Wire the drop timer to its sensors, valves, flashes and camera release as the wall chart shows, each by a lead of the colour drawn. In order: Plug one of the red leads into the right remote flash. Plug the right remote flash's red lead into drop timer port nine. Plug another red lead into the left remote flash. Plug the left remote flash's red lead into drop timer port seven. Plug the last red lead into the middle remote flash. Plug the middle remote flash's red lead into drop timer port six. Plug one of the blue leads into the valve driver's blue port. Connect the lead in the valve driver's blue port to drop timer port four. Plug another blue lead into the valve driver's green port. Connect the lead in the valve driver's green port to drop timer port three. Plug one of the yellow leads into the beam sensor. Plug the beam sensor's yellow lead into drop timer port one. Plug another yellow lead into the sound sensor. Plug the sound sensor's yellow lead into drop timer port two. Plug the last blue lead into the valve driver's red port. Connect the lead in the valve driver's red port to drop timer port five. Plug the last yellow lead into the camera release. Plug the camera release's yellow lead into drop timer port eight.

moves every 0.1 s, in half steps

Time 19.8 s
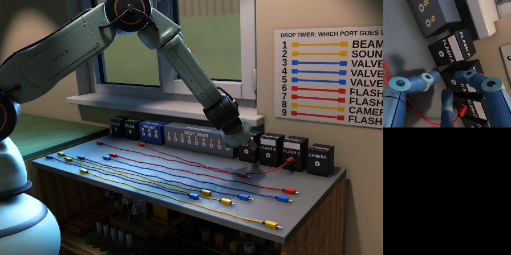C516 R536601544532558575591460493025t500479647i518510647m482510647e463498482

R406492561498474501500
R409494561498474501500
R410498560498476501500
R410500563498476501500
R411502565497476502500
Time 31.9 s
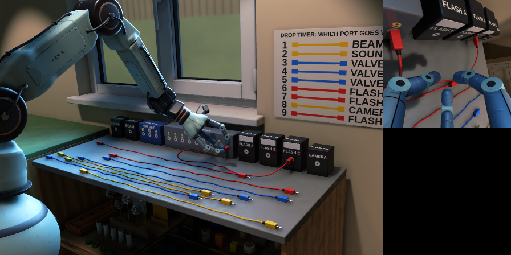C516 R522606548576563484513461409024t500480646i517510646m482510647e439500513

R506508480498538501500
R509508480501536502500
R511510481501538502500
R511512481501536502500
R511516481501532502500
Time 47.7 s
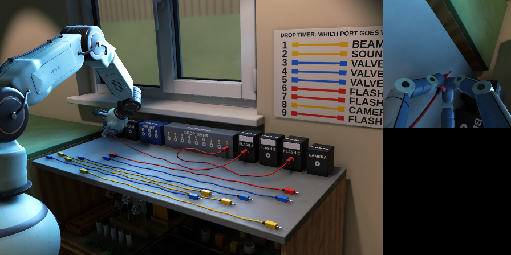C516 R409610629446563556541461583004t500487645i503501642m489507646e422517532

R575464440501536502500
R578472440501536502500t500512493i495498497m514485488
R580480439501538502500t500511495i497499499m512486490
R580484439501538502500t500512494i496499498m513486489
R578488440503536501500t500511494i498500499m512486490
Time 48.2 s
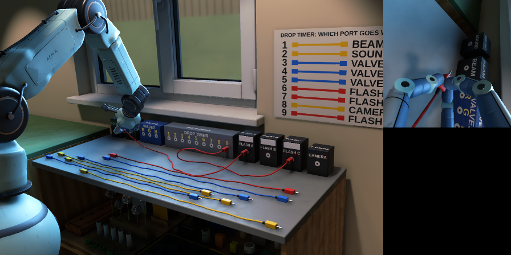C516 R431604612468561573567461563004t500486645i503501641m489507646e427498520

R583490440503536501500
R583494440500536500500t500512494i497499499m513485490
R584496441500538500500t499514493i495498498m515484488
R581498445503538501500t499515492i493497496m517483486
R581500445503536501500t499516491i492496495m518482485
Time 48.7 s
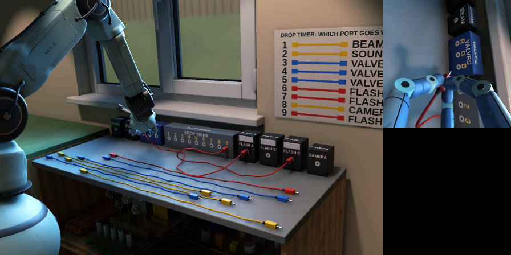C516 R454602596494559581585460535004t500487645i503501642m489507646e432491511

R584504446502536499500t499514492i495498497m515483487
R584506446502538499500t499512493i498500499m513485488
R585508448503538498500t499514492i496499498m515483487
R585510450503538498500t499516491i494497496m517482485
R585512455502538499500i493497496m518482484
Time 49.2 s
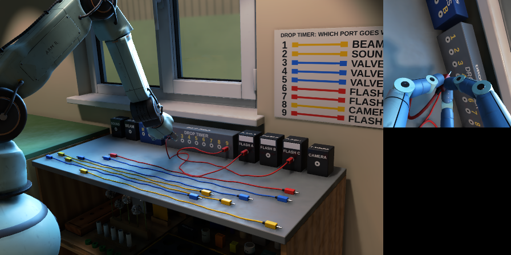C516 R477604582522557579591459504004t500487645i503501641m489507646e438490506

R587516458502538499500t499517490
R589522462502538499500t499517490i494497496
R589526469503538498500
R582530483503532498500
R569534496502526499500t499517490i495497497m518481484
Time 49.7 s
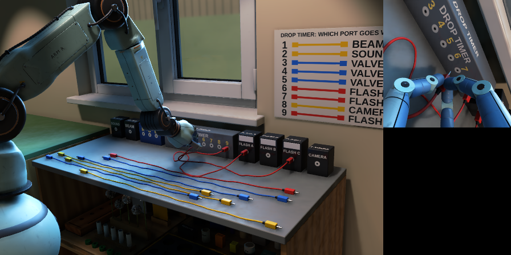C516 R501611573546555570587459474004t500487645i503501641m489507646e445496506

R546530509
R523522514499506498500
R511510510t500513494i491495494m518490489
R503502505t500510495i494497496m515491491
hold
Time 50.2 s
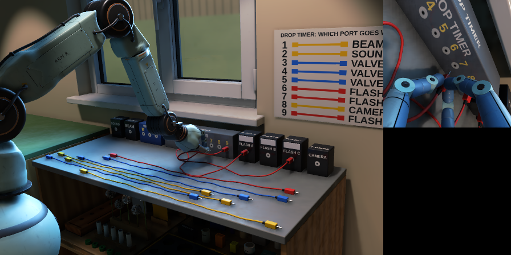C516 R506614574550555567586458470004t500487645i503501642m489508646e447501508

hold
hold
hold
hold
hold
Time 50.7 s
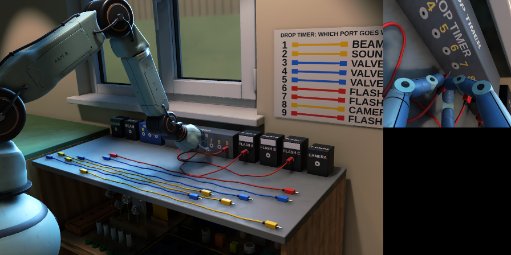C516 R506614574550555567586458470004t500487645i503501642m489508646e447501508

hold
hold
hold
hold
hold
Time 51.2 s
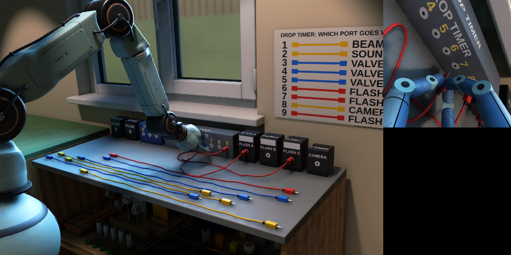C516 R506614574550555567586458470004t500487645i503501642m489508646e447501508

hold
hold
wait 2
R500500504505504497500
R503500508508506495500
R503502508507506496500
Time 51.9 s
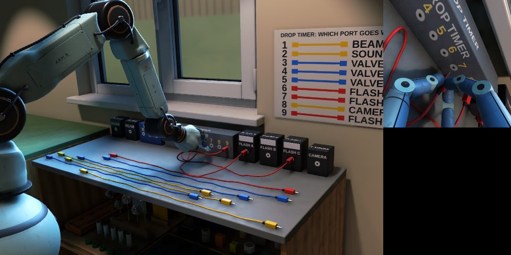C516 R506614576553551568584457466004t500487645i503501642m489508646e447503509

R503500505505506497500
hold
R501500502
hold
hold
R501498502500502500500
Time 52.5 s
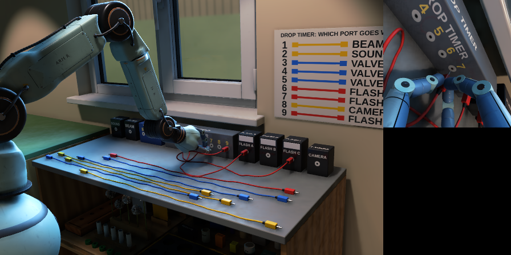C516 R507614576555549567583457464004t500487645i503501642m489508646e447504510

R503498505498502501500
R504498507
R507498507
R508500509
R508500512
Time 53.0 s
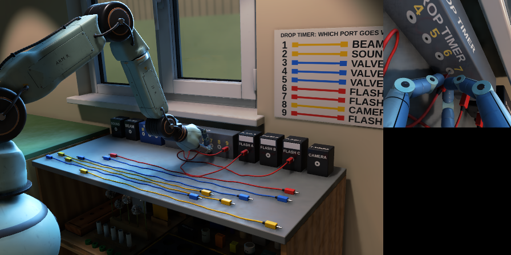C516 R508614578555550566583457463004t500487645i503501642m489508646e447504510

R509500513
R511500514t500511495i493496496m516489490
R512502516t500513494i491495494m518488488
R512502516t500515492i490494492m520487486
R512502519i489494492m521487485
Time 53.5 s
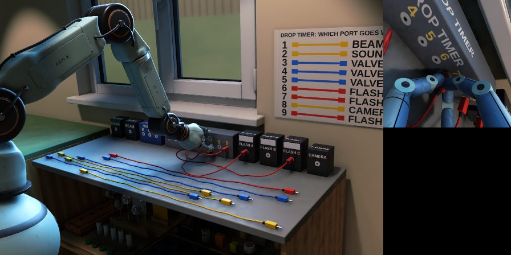C516 R510614580555551566583457464003t500487645i502501640m489507646e447505511

R512502519
Ri490495494
Ri490494493m521487486
hold
hold
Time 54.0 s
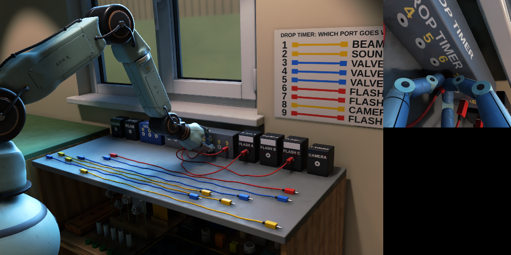C516 R511614581555551566583457463003t500487645i501501640m489507645e447506511

hold
hold
hold
hold
hold
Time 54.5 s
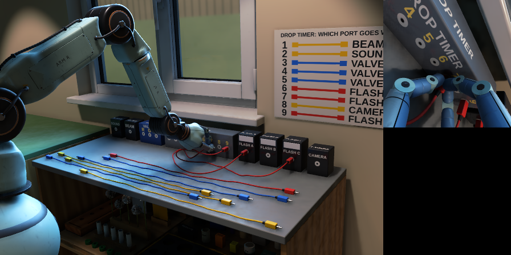C516 R511614581555551566583457463003t500487645i501501640m489507645e447506511

hold
R504502507t500509496i494497496m512492493
R501502502t500501500i499500500m501499500
R500500500t500498500i502501500m498501500
R499498498t500496500i503502500m497502500
R496490491i504502500m497501499
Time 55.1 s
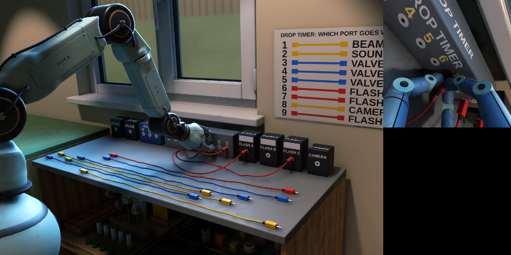C516 R510614581555550566583457463007t500484645i503502640m487509646e447505511

R491478479500502500500
R492466462500510500500t500499500i507504502m498501500
R497458447498520501500t500499500i507504503
R506462439497530502500t500498501i508505504m498501501
R515468438495536503500t500498501i507504504m498500501
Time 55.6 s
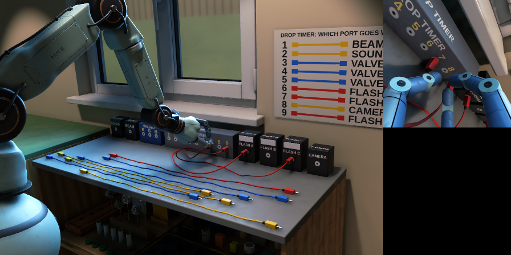C516 R510605569563551558577457453018t500482646i511506643m484510646e443495507

R523476435496538505500t500498501i506503503
R530482436498538504500i504502502
R534488435498540504500m499500500
R537490436498540504500
R538494437498540504500
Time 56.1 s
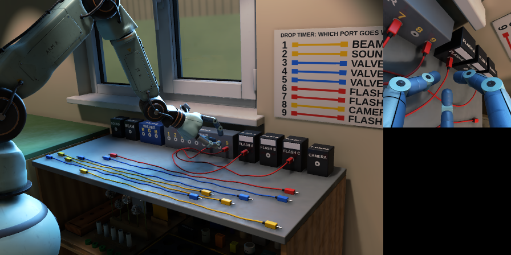C516 R518601551577555532558459430024t500480646i517510646m483510646e440489503

R541498438498540504500
R544500439498540504500
R545502440498538504500
R548504441499538506500
R548508441499540506500
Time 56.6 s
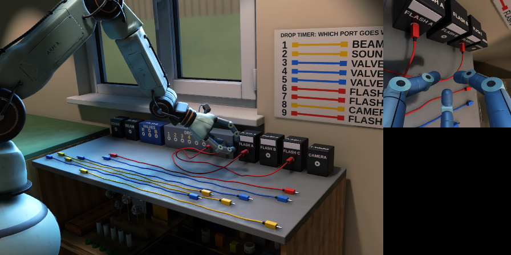C516 R529601533581559503532460414024t500480646i517510646m482510646e443490502

R548512441499540506500
R549512443500538504500
R550514444499538503500
R549516447499538503500
R550522449500538504500
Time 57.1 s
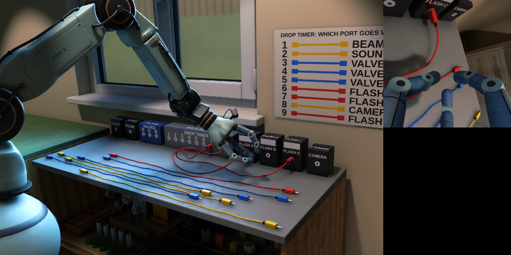C516 R542604517574562475501461408024t500480646i517510646m482510646e451498501

R552526448502538503500
R547528455502532503500
R543530460502526503500
R532528472501514502500
R521524481500506500500
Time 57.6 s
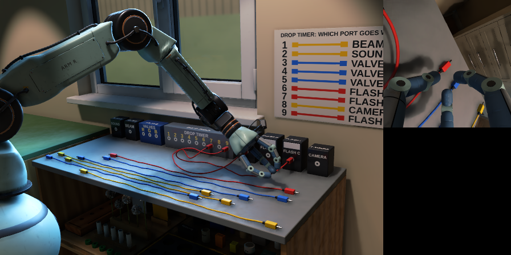C516 R554612505563565458478462410024t500480646i517510646m482510646e461511499

R509514492
hold
hold
hold
R510502494
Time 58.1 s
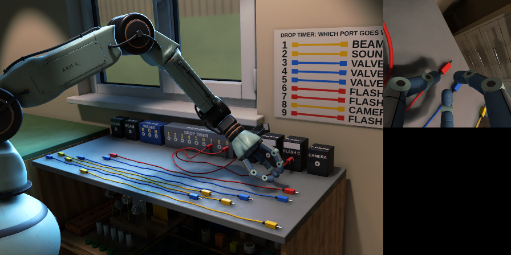C516 R555614504563565457478462410024t500480646i517510646m482510646e462512499

R520508487
R529520479499500498500
R534528478
R527528483
R517524489
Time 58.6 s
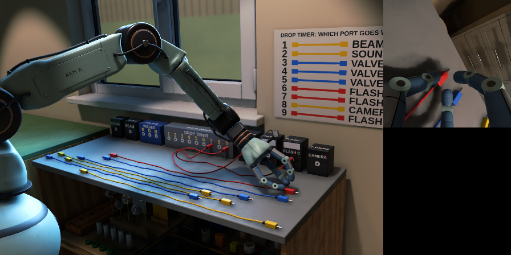C516 R562619499563564457477462410024t500480646i517510646m482510646e466519497

R510520494
R505516497
hold
hold
hold
Rt500503500i496498500m504497500
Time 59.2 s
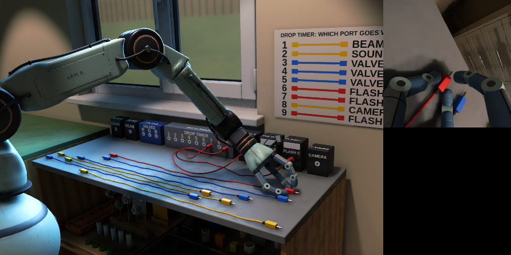C516 R563622498564564457477462410024t500481646i517510646m483510646e467522497

Rm508495500
Rt500504500i496498500m504498500
Rt500503501i496498500m504498500
Rt500498501i496498500m499500500
Rt500499500i499500500m502498499
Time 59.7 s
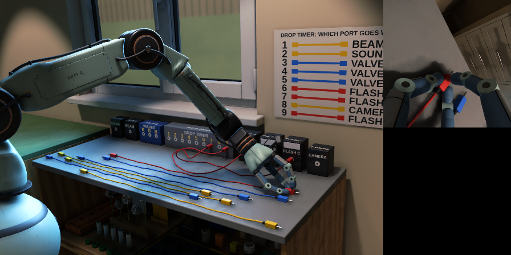C516 R563622498564564457477462410014t500485647i512507647m487508647e467522497

Rt500506497i492495495m510493494
Rt500513493i485491489m519489488
Rt500518490i481489486m522487485
Rt500512494i493496495m513489491
Rt500510495i495497498
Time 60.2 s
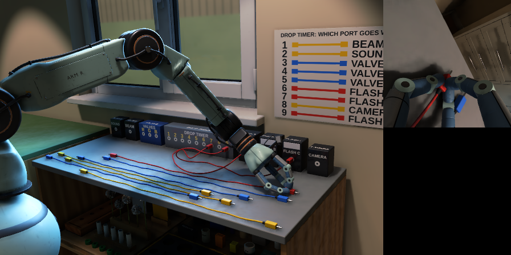C516 R563622498564564457477462410004t500487645i504502641m490508646e467522497

Ri496498498m513488491
hold
R500498500
R498486504m513487490
R495472508500498500500
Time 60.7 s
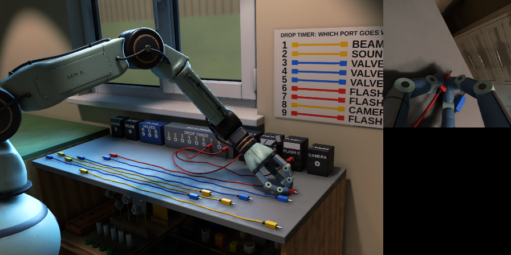C516 R563621498564564457477462410005t500487645i504502641m490508646e467521497

R491462515500488500500
R486460523499476498500i497498499m512486490
R483468525499468498500
R483476525499464498500
R485484524499462498500
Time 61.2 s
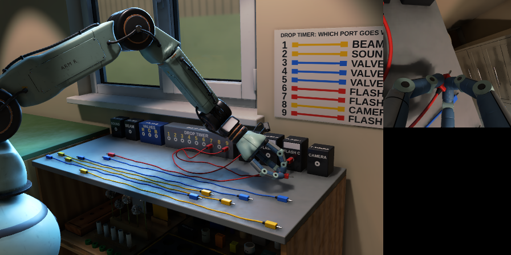C516 R559612504573563472498461408004t500486645i503502642m490508646e462508496

R486486526498462497500t500511495i498499499m512485490
R486488526501462497500t500513493i496498497m514484488
R485490529501462497500t500511494i498500499m512485490
R485492529501462497500t500513493i496499498m514484488
R485494529501462497500t500512494i499500500m512485490
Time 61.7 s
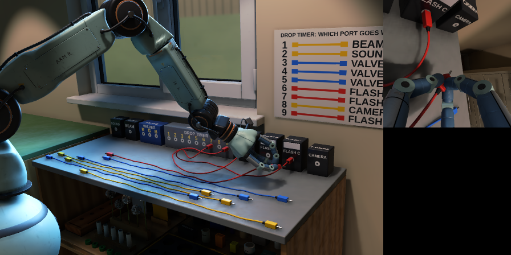C516 R556609513580560499529460413004t500486645i503502641m489507646e459501493

R487496528501462497500t499513493i497499498m514483488
R489496531501460497500t499515492i494497497m516482486
R489498531501460497500t499517491i493496496m518481484
R489500531501460497500
R490502533502460496500t499517490i494497496
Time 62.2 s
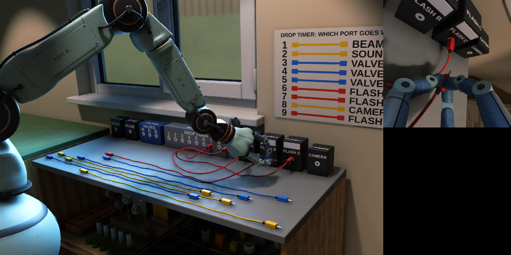C516 R552608522577558527556459428004t500486645i503502642m489507646e460499489

R492504531502460496500t499517490
R494504532502462499500
R496506534502460499500t499517490m519480483
R497506533503460498500
R499510532503460498500t499517491i495498497
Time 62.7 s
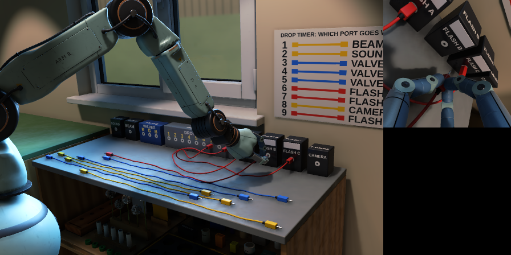C516 R550610531563557553577459452004t500487645i503502642m489507646e464502485

R503512534503464498500
R504516533503470498500t499516491m518480484
R508518531503480498500t499515492i499500500m515481486
R510518527502490499500t499513493i502501501m514483488
R505510516t499513493i503502502
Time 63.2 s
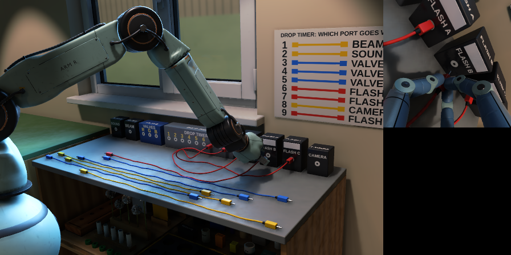C516 R551614540550555567586458470004t500486645i503502642m489507646e469510485

Rt499513493
R500500500t499513493
Rt499508496i498499498m509490494
hold
R502500503495502503500
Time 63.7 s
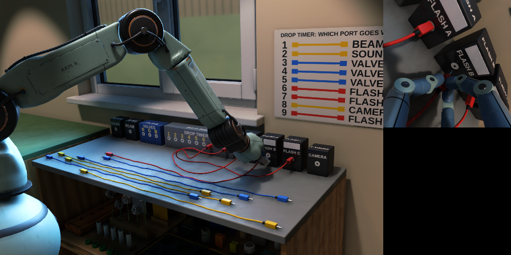C516 R551614541550554567586458470005t500486645i504503642m490508646e469511485

R504498507492504505500t499508496i502501501m508489493
R506496510492506505500t499510495i500500501m510487492
R505498508493506504500t499512494i495497497m513486490
Rt500508496i498499499m509489494
R501498502498500501500t499509496i501500500m509488493
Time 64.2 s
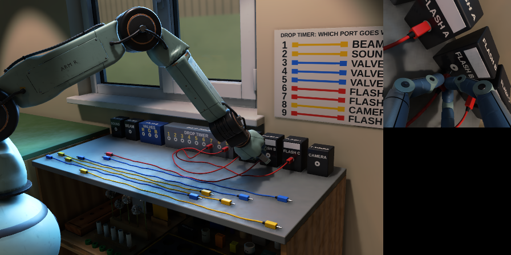C516 R553614542550560562586460469005t500486645i504502642m490507646e468510487

Rt499510495i499499499m511487491
Rt499512494i496498498m513485490
Rt499511494i498499499m511486491
R501502502502504499500t499512494i496498498m513485490
R500502504t499512494
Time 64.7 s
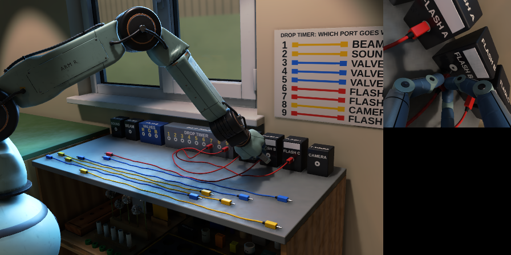C516 R553614542551560562586460468005t500486645i504502642m490507646e468510487

R503502508500504500500t499512494i497498498
R505500508500502500500t499512494
R508500509
R509500511
R509500513
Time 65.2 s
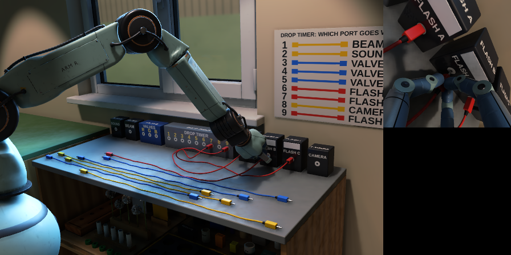C516 R554614544552560561585460467004t500486645i503502642m489507646e468511488

R512502516t499514492i495498497m515484488
R512502516t499516491i493496495m517483486
R511502514t499518490i492495494m519482484
R512502516t499518490i492496495
R512502516t499517491m519483485
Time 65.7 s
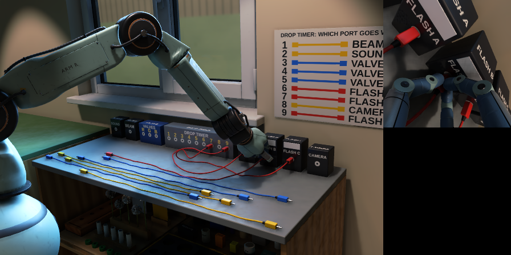C516 R556614547552560561586460467004t500486645i503501640m489506646e468513489

R509504513t499517491
R508502512t500516492i490495493m521488486
hold
hold
R503502505t500508496i495497497m511493494
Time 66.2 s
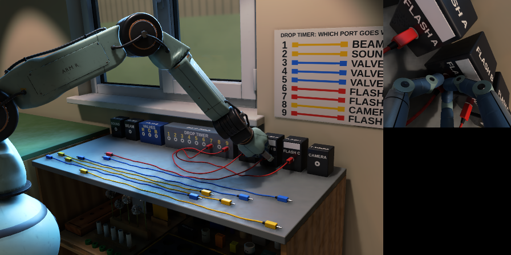C516 R556614547552560561586460467003t500486645i502501640m489506646e468513489

R500502500t500499500i500500501m500499500
R500502500t500498500i502501500m498500500
R496500498t500496500i504502500m497501500
R488490493
R478478488500498500500
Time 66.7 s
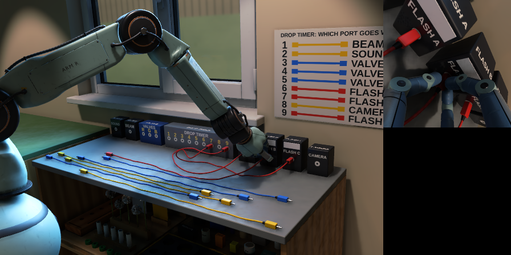C516 R554613546552560561585460467012t500482645i506503640m485509647e468511488

R460468490500488500500t500501500m499499499
R441462497500478500500t500501500
R429466505498470501500i504503502m499500499
R425474513498464501500t500498501i507505504m498502500
R420480520499460503500i509505505m498502501
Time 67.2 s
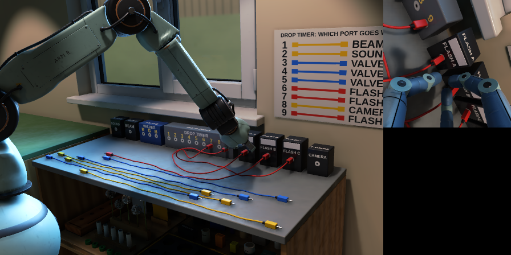C516 R537604547536560571591460489017t500482646i511506643m484509646e463500486

R418484524499458503500t500498501i507504504
R420486528498458501500i505503502
R420488530498458501500t500499500i503502501
R421492532499458503500
R422494534499460503500
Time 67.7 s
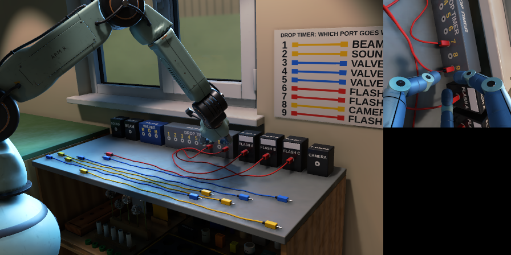C516 R515601556507561579589461523024t500480646i517510646m483510647e459496487

R420496535500458500500
R423498535500458500500
R421498536498458501500
R424498537498460501500
R424500537500460500500
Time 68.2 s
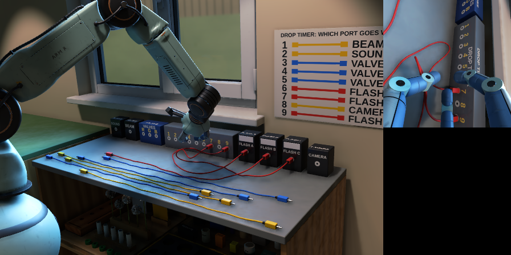C516 R493600566478562575574461554024t500480646i517510646m483510647e456496492

R424502537500460500500
R422504538498460501500
R423504540498460501500
R425506539500462500500
R425506539500462500500
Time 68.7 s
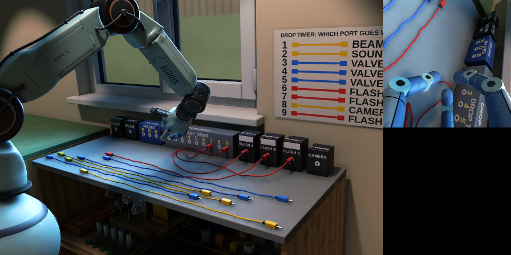C516 R472602576453563562550461577024t500480646i517510646m483510647e453499500

R423508540500460500500
R425508539499460498500
R423510540499460498500
R423510540500460500500
R423514540500462500500
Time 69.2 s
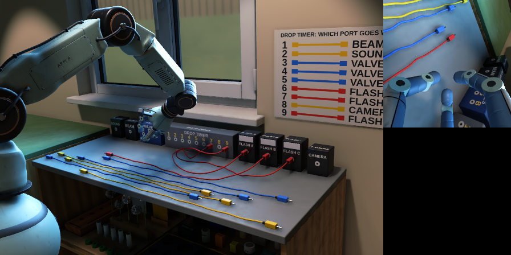C516 R451604586434564540517461591024t500480646i517510646m483510647e447507512

R423516540500462500500
R423518540500460500500
R426520536500462500500
R429526534500466500500
R437528528500474500500
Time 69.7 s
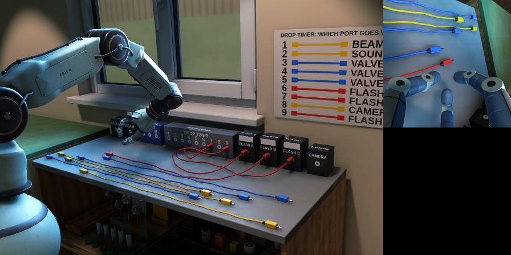C516 R431610596425564515486462591024t500480646i517510646m483510647e440520524

R453526519500484500500
R470520509
R486512504
hold
hold
hold
